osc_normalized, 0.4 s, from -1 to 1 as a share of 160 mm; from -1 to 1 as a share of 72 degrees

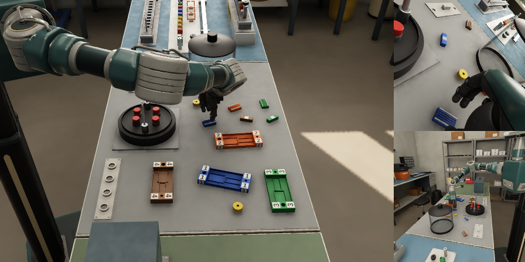R 515 -154 47, 0 0 -100, 2 100 0, 35, tips 15 22 124, 24 72 125, 6 72 125, -10 40 66, -21 39 60. Base. Camera 106 -1089 832, 28 71 -65, 93 -37 0

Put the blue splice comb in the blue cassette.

[0.000, -0.007, -0.130, 0.000, 0.000, 0.000, 0.48, 0.001, 0.036, 0.000, 0.001, -0.037, -0.004, -0.001, -0.033, 0.003, 0.000, 0.000, 0.000, 0.000, 0.000, 0.000, 0.000, 0.000, 0.000]
